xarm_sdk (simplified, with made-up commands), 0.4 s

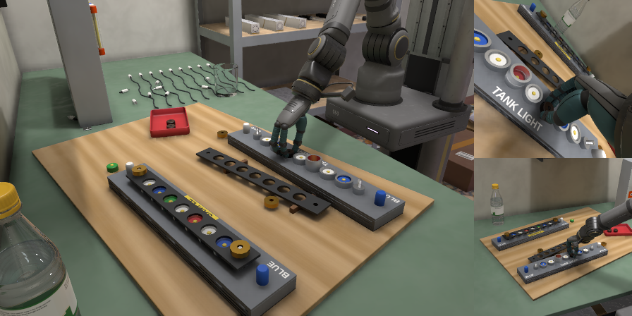R 508 196 50, 0 -1 -100, 99 16 0, 17, tips 12 22 105, 18 52 106, 3 53 105. Base. Camera 909 783 411, -38 -80 -47, -90 44 -3
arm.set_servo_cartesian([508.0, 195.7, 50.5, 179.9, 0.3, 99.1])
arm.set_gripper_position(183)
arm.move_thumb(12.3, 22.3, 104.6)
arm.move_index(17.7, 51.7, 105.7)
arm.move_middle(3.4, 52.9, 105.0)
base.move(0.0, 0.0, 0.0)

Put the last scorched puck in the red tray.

arm.set_servo_cartesian([514.2, 179.9, 87.9, 179.9, 0.4, 98.8])
arm.set_gripper_position(28)
arm.move_thumb(14.3, 38.8, 100.0)
arm.move_index(17.0, 41.7, 102.4)
arm.move_middle(3.6, 48.6, 103.2)
base.move(0.1, 0.1, 0.0)
